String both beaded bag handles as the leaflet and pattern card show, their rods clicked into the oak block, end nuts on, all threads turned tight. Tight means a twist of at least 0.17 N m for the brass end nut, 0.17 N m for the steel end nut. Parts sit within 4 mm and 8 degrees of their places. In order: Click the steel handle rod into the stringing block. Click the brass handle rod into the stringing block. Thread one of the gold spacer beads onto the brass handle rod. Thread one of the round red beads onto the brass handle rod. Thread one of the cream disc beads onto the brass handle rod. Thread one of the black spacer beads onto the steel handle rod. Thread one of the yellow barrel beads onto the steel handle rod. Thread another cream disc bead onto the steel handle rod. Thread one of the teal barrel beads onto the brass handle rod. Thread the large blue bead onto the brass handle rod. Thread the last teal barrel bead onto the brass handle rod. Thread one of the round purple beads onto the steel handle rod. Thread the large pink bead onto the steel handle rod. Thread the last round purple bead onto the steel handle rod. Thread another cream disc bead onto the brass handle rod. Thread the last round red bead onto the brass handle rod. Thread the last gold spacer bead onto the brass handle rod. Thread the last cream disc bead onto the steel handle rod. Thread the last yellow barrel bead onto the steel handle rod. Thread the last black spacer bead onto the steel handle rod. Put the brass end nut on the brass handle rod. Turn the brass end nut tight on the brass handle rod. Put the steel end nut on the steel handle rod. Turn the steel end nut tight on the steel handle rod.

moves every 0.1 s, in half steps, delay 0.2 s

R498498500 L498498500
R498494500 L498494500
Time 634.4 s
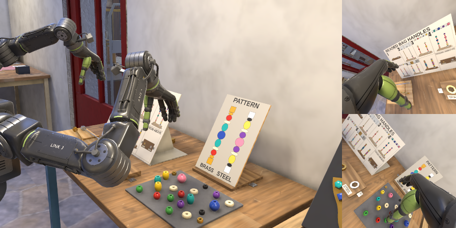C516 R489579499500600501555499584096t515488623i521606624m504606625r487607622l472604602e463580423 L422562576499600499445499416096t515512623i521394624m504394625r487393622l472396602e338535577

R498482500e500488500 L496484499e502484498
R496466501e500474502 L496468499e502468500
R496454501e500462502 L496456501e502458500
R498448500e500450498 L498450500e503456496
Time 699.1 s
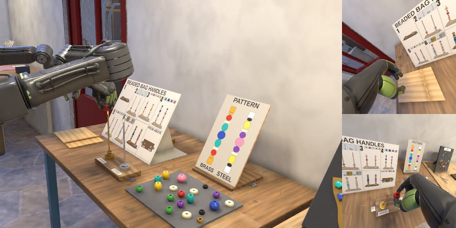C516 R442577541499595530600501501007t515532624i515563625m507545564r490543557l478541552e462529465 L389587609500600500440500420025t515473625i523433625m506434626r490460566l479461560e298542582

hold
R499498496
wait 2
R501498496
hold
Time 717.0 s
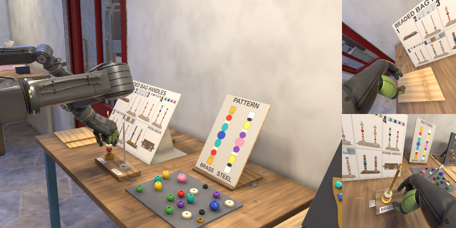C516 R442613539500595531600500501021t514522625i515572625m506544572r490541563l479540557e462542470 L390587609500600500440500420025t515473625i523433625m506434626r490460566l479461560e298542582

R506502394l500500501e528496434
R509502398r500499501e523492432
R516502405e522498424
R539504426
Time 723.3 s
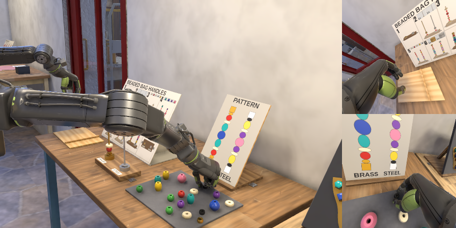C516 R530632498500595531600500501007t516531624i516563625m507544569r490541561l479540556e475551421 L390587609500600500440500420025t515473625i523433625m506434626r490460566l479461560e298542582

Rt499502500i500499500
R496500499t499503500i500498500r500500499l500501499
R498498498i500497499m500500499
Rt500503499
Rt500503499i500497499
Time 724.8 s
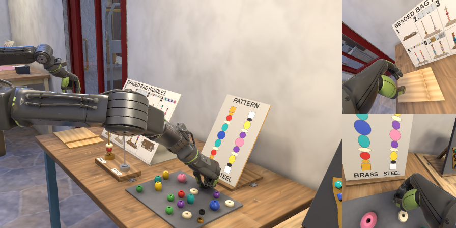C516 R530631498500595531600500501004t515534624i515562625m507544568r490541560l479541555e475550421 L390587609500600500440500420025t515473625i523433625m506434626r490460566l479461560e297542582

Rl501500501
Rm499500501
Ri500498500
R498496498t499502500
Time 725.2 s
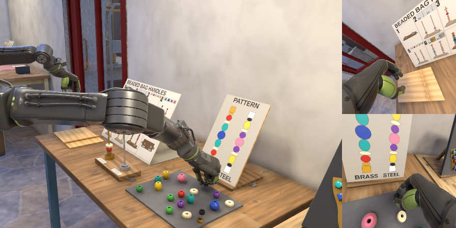C516 R530629498500595531600500501004t515534624i515562625m507544570r490541562l479540556e475549420 L390587609500600500440500420025t515473625i523433625m506434626r490460566l479461560e297542582

R498488498
R496478501t500503499i501497499e498486500
R482464504e499478496
R463450509t501503499e498476488
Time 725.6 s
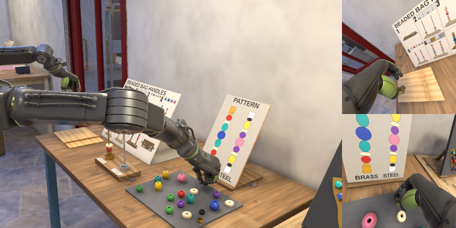C516 R530627498500595531600500501004t515534624i515562626m506544570r490541563l479540556e475549420 L390587609500600500440500420025t515473625i523433625m506434626r490460566l479461560e297542582

R441442512e495470480
R422440518
R414440521
R410440522
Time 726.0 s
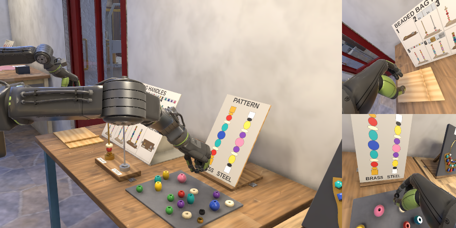C516 R518615501500595531600500501003t515534624i516562625m506544570r490541563l479540556e474542416 L390587609500600500440500420025t515473625i523433625m506434626r490460566l479461560e297543582

R410442522
R410440524e498466514
R410438524e497462525
R410438524e497464525
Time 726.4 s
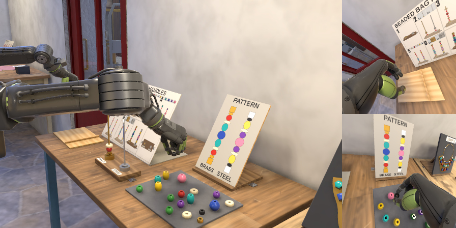C516 R501604505500595531600500500003t515534624i516562625m506544570r490541563l479540556e473538415 L390587609500600500440500420025t515473625i523433625m506434626r490460566l479461560e298543582

R410442522e496466531
R410440522e493462537
R410440522e490460544
R412440522e488458546
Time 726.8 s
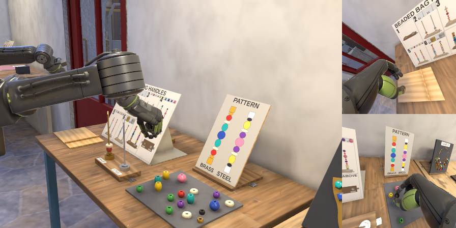C516 R481591510500595531600500500003t515534624i516562625m506544570r490541563l479540556e473530420 L390587609500600500440500420025t515473625i523433625m506434626r490460566l479461560e298542582

R423448524e486462550
R437460527e486468550
R463478523
R484490516
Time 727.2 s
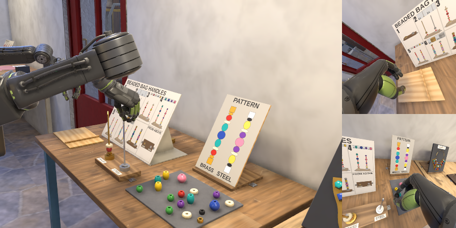C516 R463579515500595531600500501003t515534624i516562625m506544570r490541563l479540556e470521430 L390587609500600500440500420025t515473625i523433625m506434626r490460566l479461560e298542582

hold
hold
hold
hold
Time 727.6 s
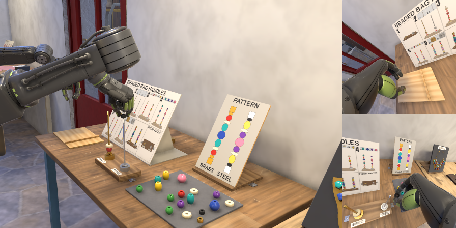C516 R460577519500595531600500501003t515534624i516562625m506544570r490541563l479540556e469518436 L390587609500600500440500420025t515473625i523433625m506434626r490460566l479461560e298542582

hold
hold
hold
R501498496
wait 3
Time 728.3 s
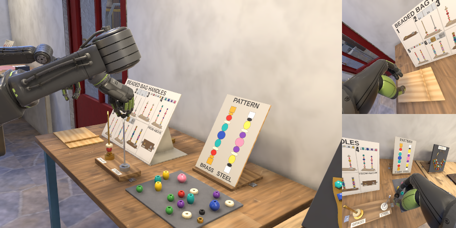C516 R460577518500595531600500501003t515534624i516562625m506544570r490541563l479540556e469519436 L390587609500600500440500420025t515473625i523433625m506434626r490460566l479461560e298542582

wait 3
R499498508
R496498519
R495500521
R498502516
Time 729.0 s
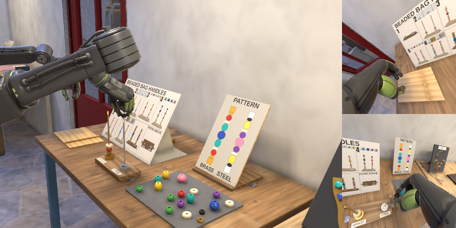C516 R460577520500595531600500501003t515534624i516562625m506544570r490541563l479540556e469519436 L390587609500600500440500420025t515473625i523433625m506434626r490460566l479461560e298542582

R497506508
R498508502
R500510498
R502510498
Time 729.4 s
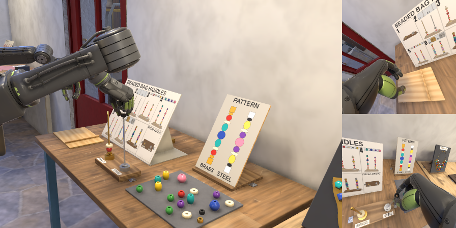C516 R459578524500595531600500501003t515534624i516562625m506544570r490541563l479540556e468519441 L390587609500600500440500420025t515473625i523433625m506434626r490460566l479461560e298542582

R500510498
R499508496
R499504496
hold
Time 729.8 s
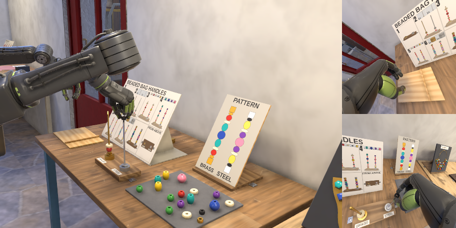C516 R459581524500595531600500501003t515534624i516562625m506544570r490541563l479540556e468520441 L390587609500600500440500420025t515473625i523433625m506434626r490460566l479461560e298542582

hold
R500506498
R500518498
R499534496
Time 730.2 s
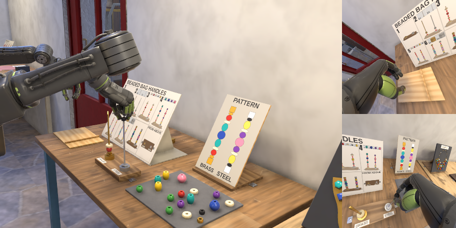C516 R459582524500595531600500501003t515534624i516562625m506544570r490541563l479540556e469521441 L390587609500600500440500420025t515473625i523433625m506434626r490460566l479461560e298542582

R499546496e504518512
R499554496e502520516
R500556498
R499556496
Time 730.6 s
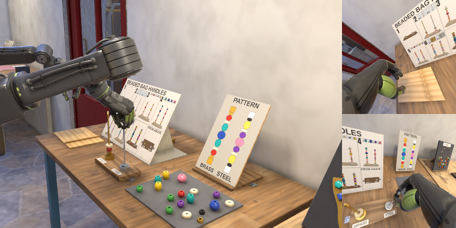C516 R459592524500595531600500501003t515534624i516562625m506544570r490541563l479540556e469525444 L390587609500600500440500420025t515473625i523433625m506434626r490460566l479461560e298542582

R499556496500500500500
R500556498
R500558498e502528516
R499558496
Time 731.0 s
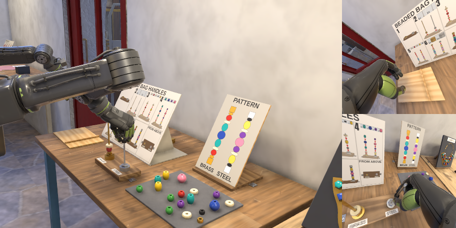C516 R459605524499595531600500501003t515534624i516562625m506544570r490541563l479540556e471533447 L390587609500600500440500420025t515473625i523433625m506434626r490460566l479461560e298542582

R499554496
R499550496
R500542498
R500526498e502534502
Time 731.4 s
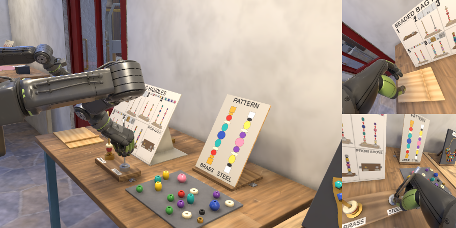C516 R459617524499595531600500501003t515534624i516562625m506544570r490541563l479540556e471538450 L390587609500600500440500420025t515473625i523433625m506434626r490460566l479461560e298542582

R499514496e503528496
R499506496e502514498
R500500498e500506500
Re500502500
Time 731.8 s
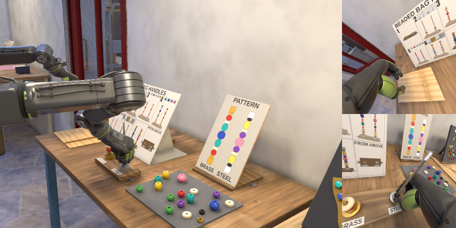C516 R459622523499595531600500501003t515534624i516562625m506544570r490541563l479540556e472545450 L390587609500600500440500420025t515473625i523433625m506434626r490460566l479461560e298542582

hold
hold
hold
Rt501501500i500499500
R499496496t500501500i500501500
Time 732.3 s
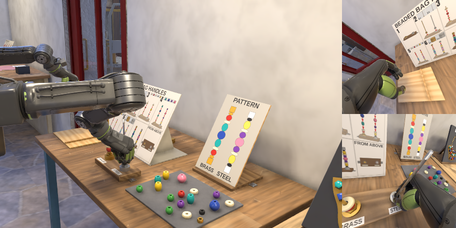C516 R459622524499595531600500501003t515534624i516562625m506544570r490541563l479540556e472545450 L390587609500600500440500420025t515473625i523433625m506434626r490460566l479461560e297542582

R499494492t500498500i500502500
R502492486t500496500i500504500
R507484477500498500500t500489500i500509500m500500501r500500501l500500501
R518478467i499508500m500500502r500500502l500500502
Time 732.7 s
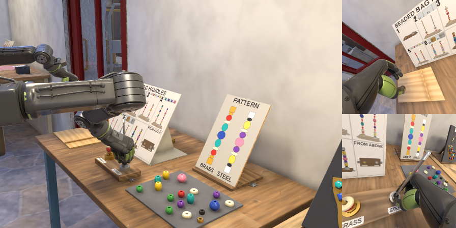C516 R459622522500595531600500501006t515532624i516564625m506544570r490541563l479540556e472545449 L390587609500600500440500420025t515473625i523433625m506434626r490460566l479461560e297542582

R542472466500494500500t500493500m500500502
R567470471500490500500m500500502r500500502l500500502
R581476475500490500500m500500502r500499501e507480429
R590488476500488500500t500499500r500499501e503486431
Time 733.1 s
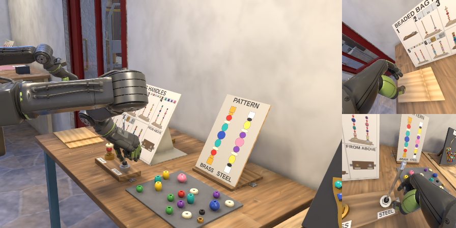C516 R466617517499595531600500504019t515523624i515572625m506544572r490541564l479540558e474542440 L390587609500600500440500420025t515473625i523433625m506434626r490460566l479461560e298542582

R592504476500488500500e502500437
R592516476502488500500e500510452
R580524479502490500500
R563528486500492500500
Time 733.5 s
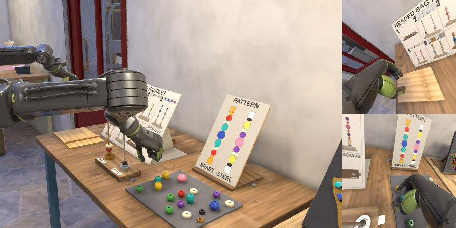C516 R486616512496595530599500513021t515522624i515572625m506544574r490540566l479540559e475540425 L390587609500600500440500420025t515473625i523433625m506434626r490460566l479461560e298542582

R537524491
R514516498
R502508500
hold
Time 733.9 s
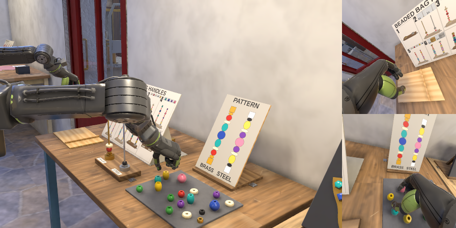C516 R498622509494595530598501518021t515522624i515572625m506544574r490540566l479540559e475544421 L390587609500600500440500420025t515473625i523433625m506434626r490460566l479461560e298542582

hold
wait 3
R498498500
hold
hold
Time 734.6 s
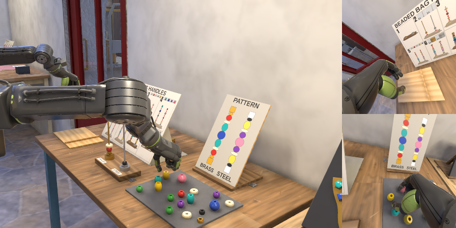C516 R498623510494595530598500518021t515522624i515572625m506544574r490540566l479540559e475544421 L390587609500600500440500420025t515473625i523433625m506434626r490460566l479461560e298542582

hold
R498502502
R497506508
R498516512
R496524515
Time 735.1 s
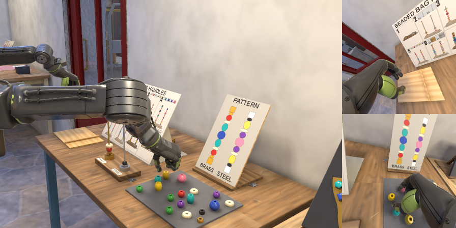C516 R498623510494595530598500518021t515522624i515572625m506544574r490540566l479540559e475544422 L390587609500600500440500420025t515473625i523433625m506434626r490460566l479461560e298542582

R495524511
R499520504e500506516
R498514500
R500506498
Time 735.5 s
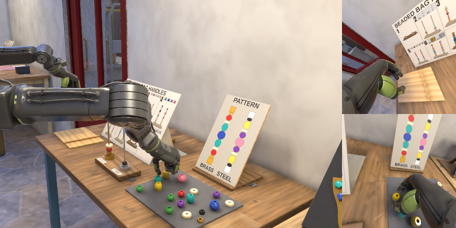C516 R497628513494595530598501518021t515522624i515572625m506544574r490540566l479540559e475547426 L390587609500600500440500420025t515473625i523433625m506434626r490460566l479461560e298542582

hold
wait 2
Rt500505500i500495500
R499498496
Ri500495500
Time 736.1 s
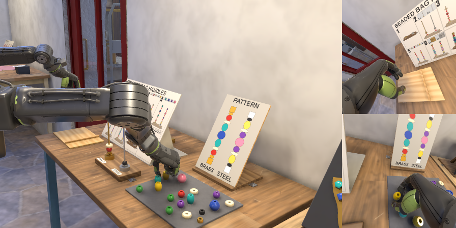C516 R497630513494595530598500518021t515522624i515572625m506544574r490540566l479540559e475547427 L390587609500600500440500420025t515473625i523433625m506434626r490460566l479461560e298543582

Rt500504500i500495500
Rt500504500i500495500
Ri500494500
Rt500499500i500496500
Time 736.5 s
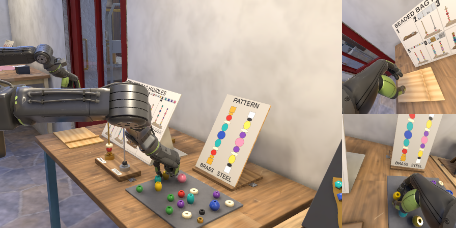C516 R497630513494595530598500518013t515527624i516566626m506544574r490540566l479540559e475547427 L390587609500600500440500420025t515473625i523433625m506434626r490460566l479461560e298543582

Rt500504499i500495498
Rt500510498i501491497m500500497r500500498l500500498
Rt501514496i502489496r500500497
Rm500500497l501500497
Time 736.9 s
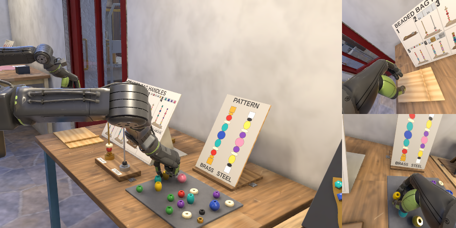C516 R497630513494595530598500518010t515528624i515563626m506544574r490540566l479540559e475547427 L390587609500600500440500420025t515473625i523433625m506434626r490460566l479461560e298543582

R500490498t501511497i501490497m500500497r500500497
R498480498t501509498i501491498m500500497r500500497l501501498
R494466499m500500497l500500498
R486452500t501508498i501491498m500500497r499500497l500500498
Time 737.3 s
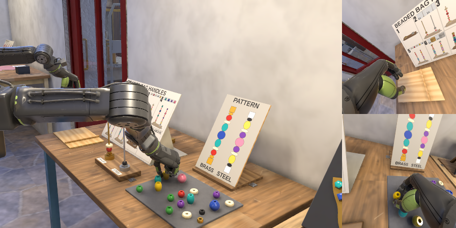C516 R497629513494595530598500518008t515530624i515562625m506544570r491540562l479540556e475546426 L390587609500600500440500420025t515473625i523433625m506434626r490460566l479461560e298543582

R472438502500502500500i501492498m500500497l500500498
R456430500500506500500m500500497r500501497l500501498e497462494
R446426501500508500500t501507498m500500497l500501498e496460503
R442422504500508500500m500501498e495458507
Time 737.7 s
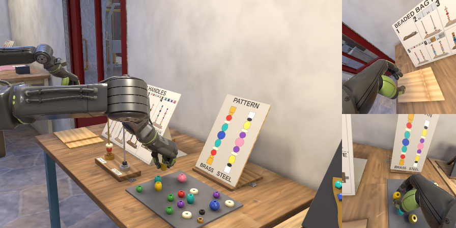C516 R493618513495595530599500517008t515530624i515562626m506544566r490540559l479540553e475540424 L390587609500600500440500420025t515473625i523433625m506434626r490460566l479461560e298542582

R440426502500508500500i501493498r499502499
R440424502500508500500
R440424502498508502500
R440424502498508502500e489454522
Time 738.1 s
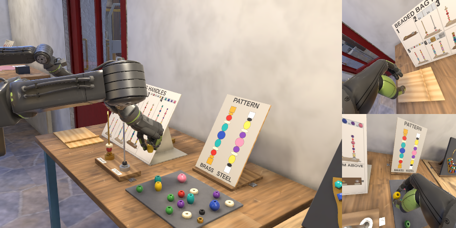C516 R482603514497595531599500511009t515530624i515562626m506545563r490541557l479541552e474534424 L390587609500600500440500420025t515473625i523433625m506434626r490460566l479461560e298542582

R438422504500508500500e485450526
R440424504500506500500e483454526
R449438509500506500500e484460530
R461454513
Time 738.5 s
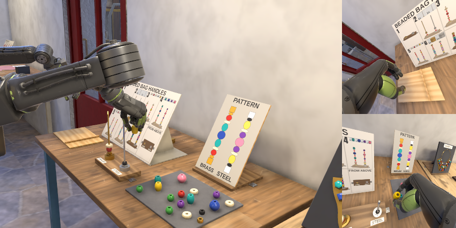C516 R467584515499595531600500504009t515530624i515562626m506545563r490542557l478541552e470522430 L390587609500600500440500420025t515473625i523433625m506434626r490460566l479461560e298542582

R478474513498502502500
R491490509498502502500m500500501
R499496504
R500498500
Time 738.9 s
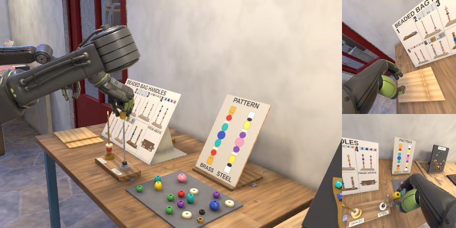C516 R460577517499595531600500501009t515530624i515562626m506545563r490542557l478541552e468518434 L389587609500600500440500420025t515473625i523433625m506434626r490460566l479461560e298542582

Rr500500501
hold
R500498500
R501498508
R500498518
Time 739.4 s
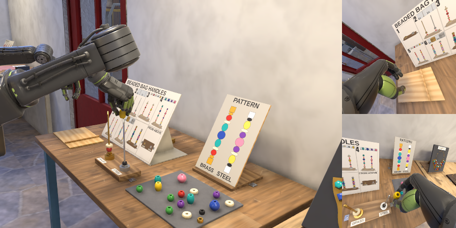C516 R460576518499595530600501501009t515530624i515563626m506545564r490542557l478541552e468517435 L390587609500600500440500420025t515473625i523433625m506434626r490460566l479461560e298542582

R499500520
R500502516
R501502510
R500504502
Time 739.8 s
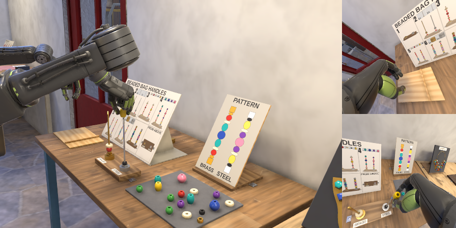C516 R460576522499595530600501501009t515530624i515563626m506545564r490542558l478541552e468518439 L390587609500600500440500420025t515473625i523433625m506434626r490460566l479461560e298542582

R500508498
R499510496
R499510496
R500508498
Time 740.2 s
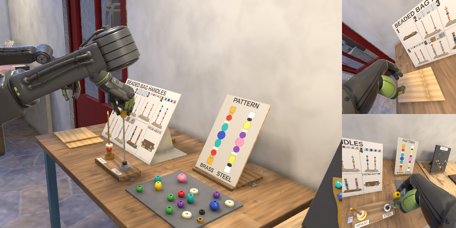C516 R460578523499595530600501501009t515530624i515563626m506545564r490542558l478541552e468519441 L390587609500600500440500420025t515473625i523433625m506434626r490460566l479461560e298542582

R500504498
hold
hold
hold
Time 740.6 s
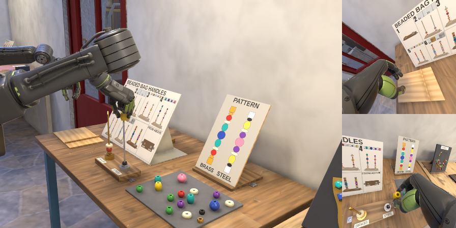C516 R460580524499595530600501501009t515530624i515563626m506545564r490542558l478541552e468519441 L390587609500600500440500420025t515473625i523433625m506434626r490460566l479461560e298542582

hold
R501498496
hold
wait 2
R499510496
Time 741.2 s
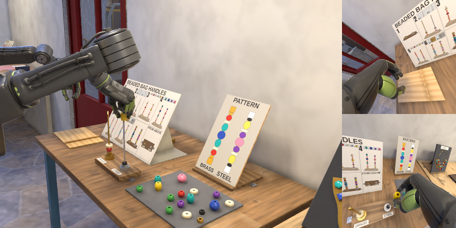C516 R460580523499595530600501501009t515530624i515562626m506545564r490542558l478541552e468519441 L390587609500600500440500420025t515473625i523433625m506434626r490460566l479461560e298542582

R499526496
R499548496e504518512
R500568498e506528517
R500578498e509540521
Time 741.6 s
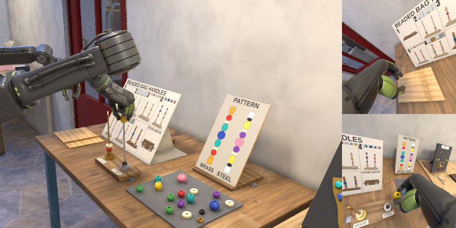C516 R460583523499595530600501501009t515530624i515562626m506545564r490542558l478541552e469521441 L389587609500600500440500420025t515473625i523433625m506434626r490460566l479461560e298542582

R499582496e509544521
R499582496e507546521
R499580496e503548524
R499570496e501542522
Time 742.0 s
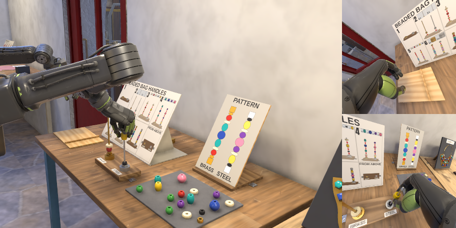C516 R460600523499595530600501501009t515530624i515563626m506545564r490542558l478541552e470529445 L390587609500600500440500420025t515473625i523433625m506434626r490460566l479461560e298542582

R499554496
R499534496
R499518496
R500504498
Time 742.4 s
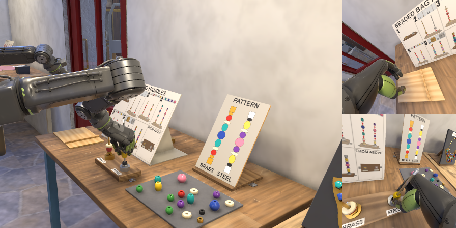C516 R460616523499595530600501501009t516530624i515562626m506545564r490542558l478541552e471538449 L390587609500600500440500420025t515473625i523433625m506434626r490460566l479461560e297542582

hold
hold
Rt501505499i501495498
R499496496t500502500i500498500
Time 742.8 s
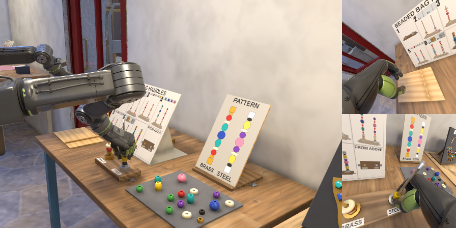C516 R460618523499595531600501501009t516530624i515563626m506545564r490542558l478541552e471539450 L390587609500600500440500420025t515473625i523433625m506434626r490460566l479461560e297542582

R501494490t500499500i500501500
R502492484t500497500i500503500
R508488473t500495500i500505500e510504466
R521486461502502500500t500491500i500511500m500500502r500498503l500499503e513512448
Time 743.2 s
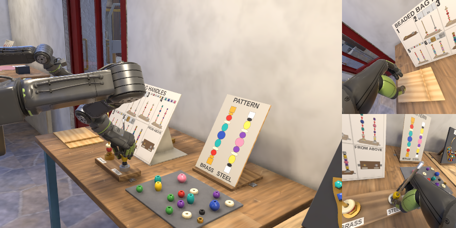C516 R460618523499595531600501501010t516529624i515564626m506545564r490542558l478541552e471539449 L390587609500600500440500420025t515473625i523433625m506434626r490460566l479461560e297542582

R544492452500504500500t499493500i499508500m500497505r500498504
R568496449500506500500m500498508r500497504
R582502449500508500500m500499507r500498503l501498503
R588504448500508500500r500500502l501498503e503500429
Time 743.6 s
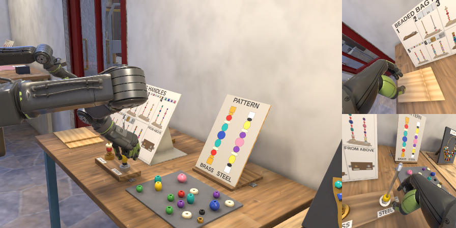C516 R467616514500595531600500499023t515520624i515574626m506543568r490540561l478540555e474541434 L390587609500600500440500420025t515473625i523433625m506434626r490460566l479461560e298542582

R588504448500508500500r500500502e499498434
R590502448502508498500m500501501l500500502e497502434
R590504446502508500500r500500502e494506442
R590504446500508500500r500501501e493506448
